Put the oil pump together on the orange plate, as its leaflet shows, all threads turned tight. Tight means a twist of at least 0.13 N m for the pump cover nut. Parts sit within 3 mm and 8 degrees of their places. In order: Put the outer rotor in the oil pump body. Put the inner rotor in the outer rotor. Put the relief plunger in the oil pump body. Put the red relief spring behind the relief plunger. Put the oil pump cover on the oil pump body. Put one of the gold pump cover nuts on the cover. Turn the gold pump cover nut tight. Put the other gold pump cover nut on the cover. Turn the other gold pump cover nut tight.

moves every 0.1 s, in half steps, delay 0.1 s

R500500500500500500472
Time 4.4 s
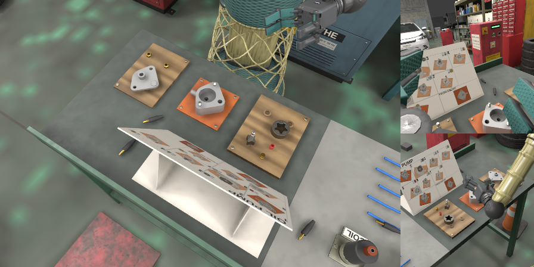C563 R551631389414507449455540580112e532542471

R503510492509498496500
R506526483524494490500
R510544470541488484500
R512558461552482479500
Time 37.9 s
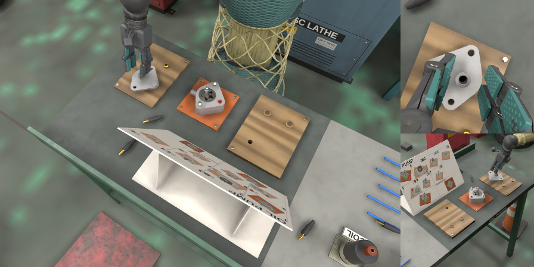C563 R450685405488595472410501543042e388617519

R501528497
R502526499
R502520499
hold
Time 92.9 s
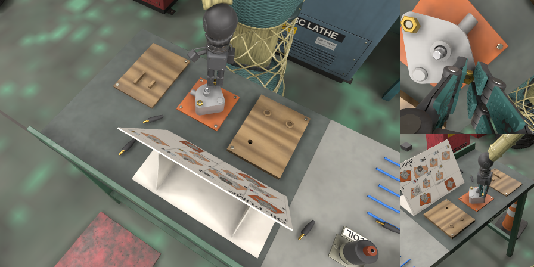C563 R513685396499600501526499596013e495540475

R502502499498548501500
R502502499500514500500
hold
hold
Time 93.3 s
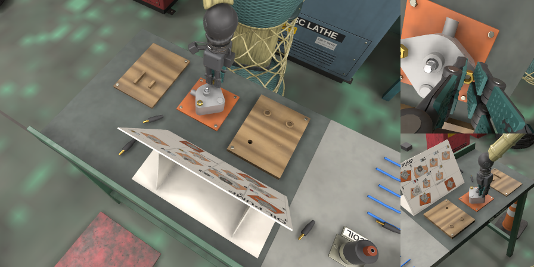C563 R513685396499600501547500588013e496539475

R502502499500498500510
R502502499500498500508
hold
R503500501
R503494501500496500500e484502502
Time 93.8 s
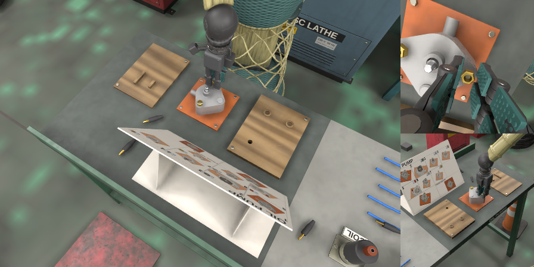C563 R513685396499600500546500589021e496539475

R501484502500486500500e458504508
R498480501500462500500e430508508
R498488501502422499500e408522502
R500498500502392499500e396534494
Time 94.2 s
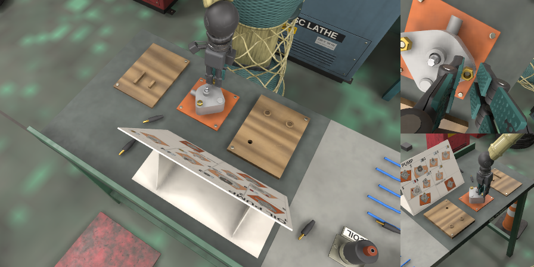C563 R513682396499600500527500596021e482541477

R499502498502382499500
R500500500500380500500
R500500500500380500500
R500500500502382499500
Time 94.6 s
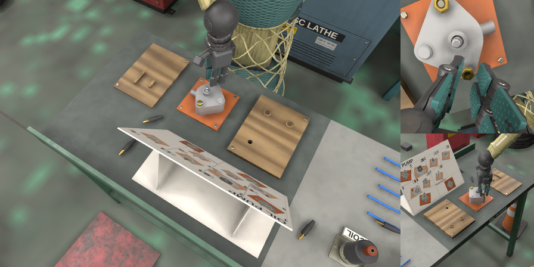C563 R513682396499600500443499582021e460551475

R500500500502380499500e416558488
R500500500502386499500
R503500501500396500500e450540492
R502500499500406500500e461534494
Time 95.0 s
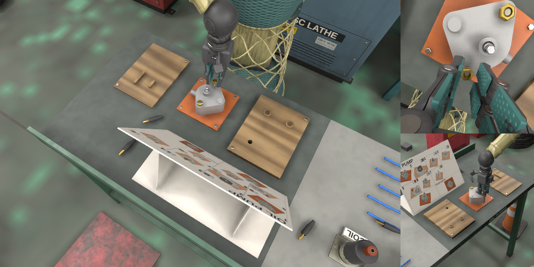C563 R513682396499600501401499510021e445563472

R503500501502404499500
R500500500502396499500
R498502501502390499500
R500500500502390499500e460548490
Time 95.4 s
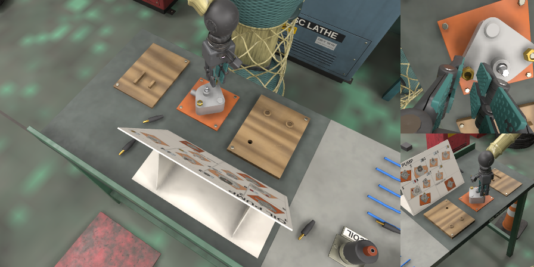C563 R513682396499600501420500440021e435573470

R503500501502390499500
R502500499500390500500
R500500500500390500500
R500500500502392499500
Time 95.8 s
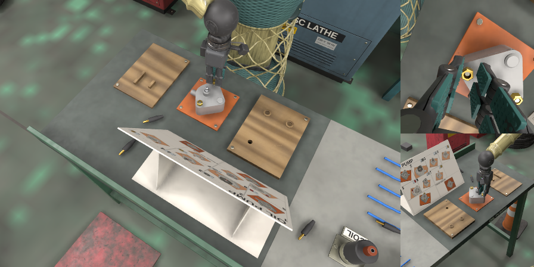C563 R513682396499600500490500401021e427583468

R501500502502392499500
R500500500502392499500
R500500500500390500500
R502500499500390500500
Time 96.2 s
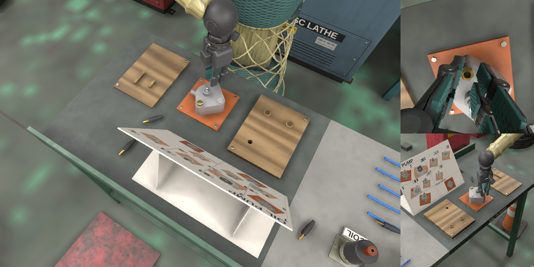C563 R513682396499600501564501424021e422592467

R503500501502390499500
R500506500502402499500
R500516500500422500500
R502516499500450500500
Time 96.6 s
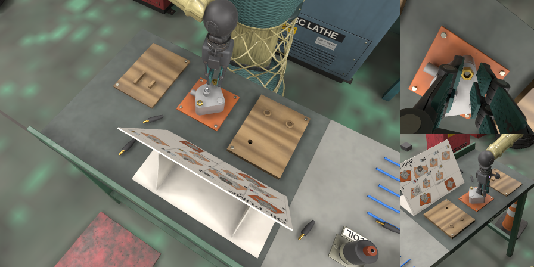C563 R513682396500600501599500488021e419599465

R503510501500478500500
R501502502500494500479
R501500502
hold
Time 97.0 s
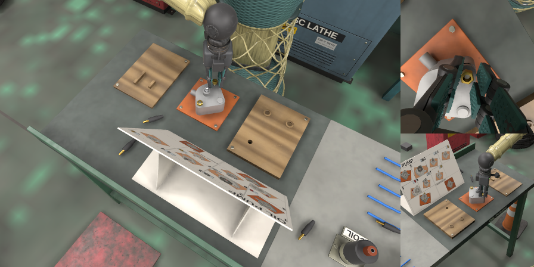C563 R513684396500600501600500505016e418601464

hold
R500500500500524500500
R500500500500566500500
R500500500498596501500
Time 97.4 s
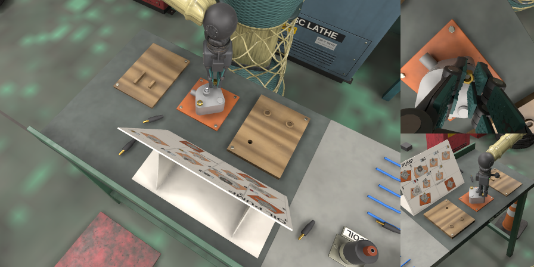C563 R513684396500600501600500492013e419599465

R500500500499606503500
R500500500500606500500
R500500500500606500500
R500500500498608501500
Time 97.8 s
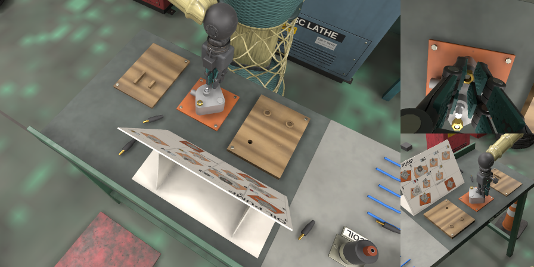C563 R513684396500600501565501424013e423592466

R500500500499608503500
R500500500501608502500
R500500500500608500500
R500500500498610501500
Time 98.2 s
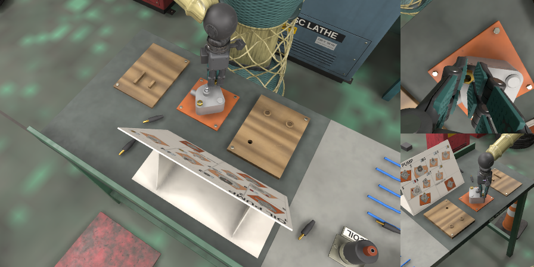C563 R513685396500600501491501400013e428583468

R500500500498612501500
R500500500499612503500
R500500500499612503500e549444509
R500500500498612501500
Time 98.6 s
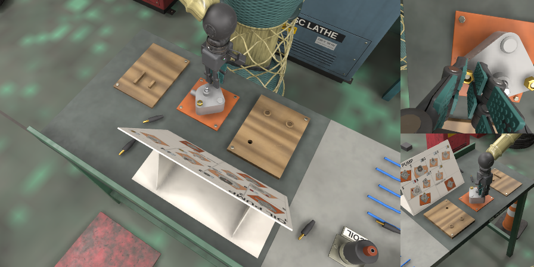C563 R513685396500600501421500439013e436573469

R500500500498614501500
R500500500501616502500e566438508
R500500500501618502500
R500500500499618503500
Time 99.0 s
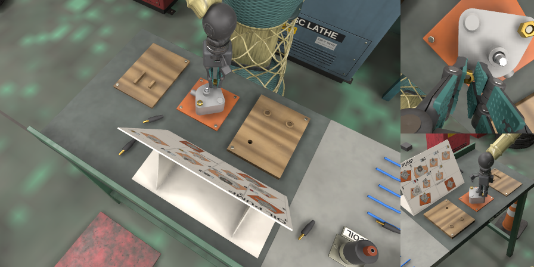C563 R513685396500600501402500519013e448561472

R500500500499618503500
R500500500499616503500e594442510
R500500500499616503500
R500500500499616503500
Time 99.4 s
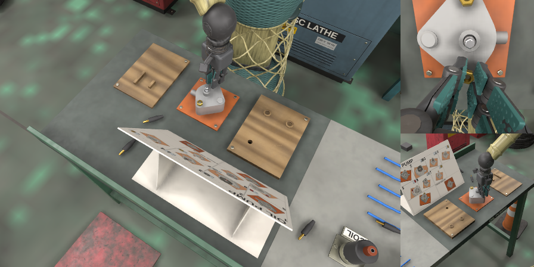C563 R513685396500600501451500587013e466549474

R500502500501618502500e613454507
R500502500501618502500
R500500500499596503500
R500500500499550503500
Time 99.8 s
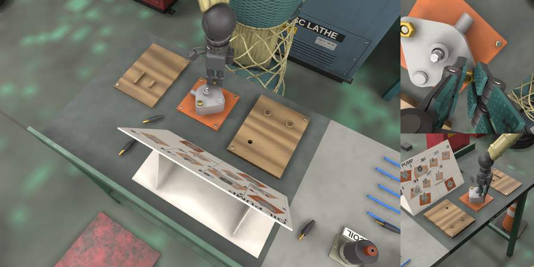C563 R513685396500600501535499594013e487541475

hold
hold
R500500500501498502510
R500500500501498502508
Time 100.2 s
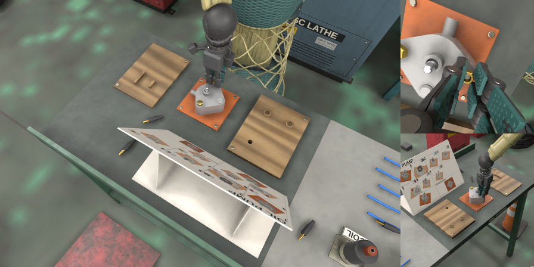C563 R513685396500600500547500588013e489541475

hold
R500500500500500500500
hold
R503490501500490500500e472502505
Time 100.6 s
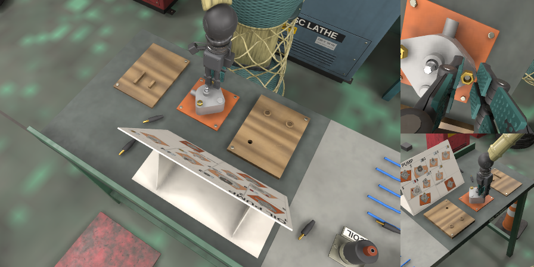C563 R513685396499600501546500589021e489541475

R503478501500474500500e442508510
R498480501500438500500e414520506
R498494501502402499500e400534497
R499500498502384499500
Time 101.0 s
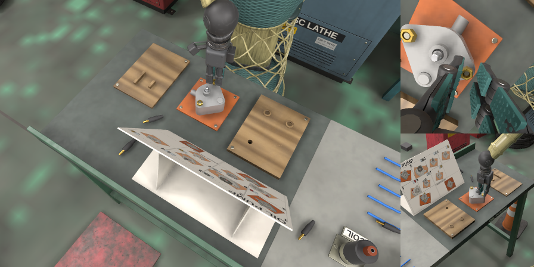C563 R513682396499600501504499600021e473545476

R501502497502380499500
R500500500502380499500
R500500500500382500500
R502500499499392498500
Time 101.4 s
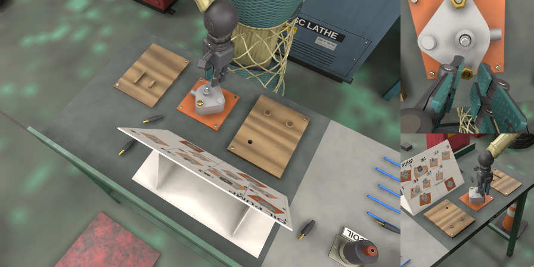C563 R513682396499600501425499566021e452557474

R503500501502404499500e442546491
R501500502502406499500e463532493
R502500499502398499500
R502500499502390499500
